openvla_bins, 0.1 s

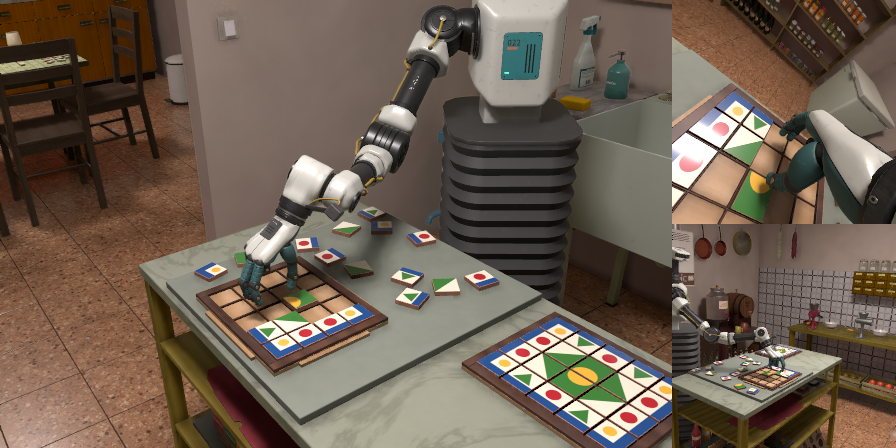R -118 125 1267, 2 89 45, -80 29 -53, 61, tips 16 9 124, 24 85 125, 6 84 125, -10 40 66, -22 40 59. Base. Camera 751, -3 -89 -45

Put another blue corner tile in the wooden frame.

115 123 141 128 126 127 162 128 128 128 128 128 128 128 128 128 128 128 128 129 127 129 128 128 128
